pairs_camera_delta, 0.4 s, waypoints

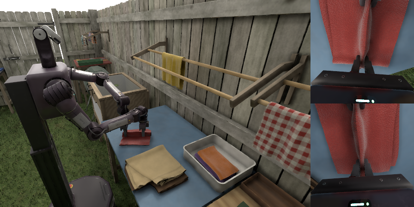R -93 240 1273, 1 90 45, 0 -45 90, 11. L -230 240 1274, 2 89 45, 0 45 -89, 12. Base. Camera 811, -1 -90 -44

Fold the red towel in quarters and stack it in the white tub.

R: position x=-1 y=-37 z=-18 rotation rx=+0.0 ry=+0.1 rz=-0.1 grip=-3 | L: position x=-2 y=-37 z=-19 rotation rx=+0.1 ry=+0.0 rz=+0.2 grip=-4 | base forward=+0 left=+0 turn_left=+0.0
